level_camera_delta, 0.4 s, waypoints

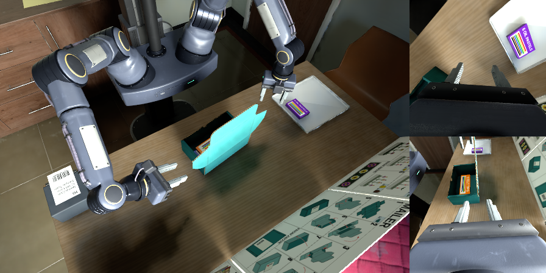R -65 680 302, 66 54 53, 63 0 -78, 40. L 277 738 642, -1 100 0, 99 0 -17, 67. Base. Camera 847, 2 85 53, 100 -2 0

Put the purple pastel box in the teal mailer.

R500500501499500501500 L600516522501442500509 B500500500
